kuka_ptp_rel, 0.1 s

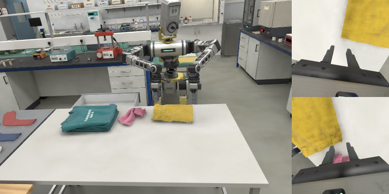R joints 95 18 -101 72 86 -76 -26, 570 -85 950, 21 -3 -98, 96 -16 21, 38. L joints 103 21 -119 65 -75 63 121, 606 153 951, 22 -2 -98, -96 15 -22, 39. Torso joints 418. Base. Camera 1835 15 1571, -90 -12 -42, -9 99 -8

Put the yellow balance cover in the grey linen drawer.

R: PTP_REL {A1 0.09, A2 -0.21, A3 0.10, A4 2.03, A5 -0.06, A6 -1.01, A7 5.54}
L: PTP_REL {A1 -0.74, A2 -0.43, A3 0.79, A4 -1.52, A5 0.56, A6 0.69, A7 -4.67}
